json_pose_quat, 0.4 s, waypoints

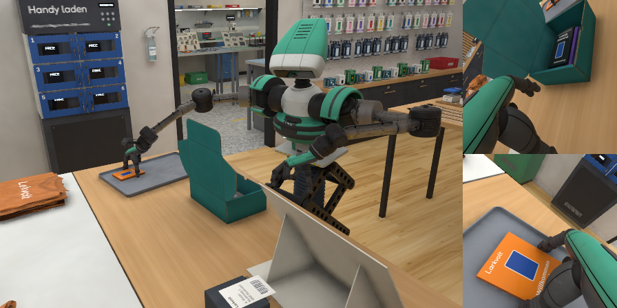R 626 -500 18, 15 -2 -99, 4 -100 3, 92, tips 15 -7 124, 23 97 127, 7 102 125, -10 41 66, -21 39 60. L 430 279 150, 18 -3 -98, -52 84 -12, 96, tips 15 12 123, 23 -106 124, 6 -106 125, -10 -40 66, -21 -39 60. Base. Camera 1337 1035 706, -61 -71 -35, -76 65 -2
{"right": {"position": [0.626, -0.500, 0.018], "rotation": [0.014, 0.997, 0.023, 0.073], "gripper": 0.092, "thumb": [0.015, -0.007, 0.124], "index": [0.023, 0.097, 0.127], "middle": [0.007, 0.102, 0.125], "ring": [-0.010, 0.041, 0.066], "little": [-0.021, 0.039, 0.060]}, "left": {"position": [0.430, 0.279, 0.150], "rotation": [0.082, -0.278, 0.956, -0.037], "gripper": 0.096, "thumb": [0.015, 0.012, 0.123], "index": [0.023, -0.106, 0.124], "middle": [0.006, -0.106, 0.125], "ring": [-0.010, -0.040, 0.066], "little": [-0.021, -0.039, 0.060]}, "base": [0.000, 0.000, 0.000]}

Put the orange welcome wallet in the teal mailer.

{"right": {"position": [0.626, -0.500, 0.016], "rotation": [0.013, 0.997, 0.019, 0.072], "gripper": 0.082, "thumb": [0.015, -0.002, 0.125], "index": [0.024, 0.102, 0.125], "middle": [0.007, 0.093, 0.125]}, "left": {"position": [0.430, 0.278, 0.150], "middle": [0.005, -0.106, 0.125]}}
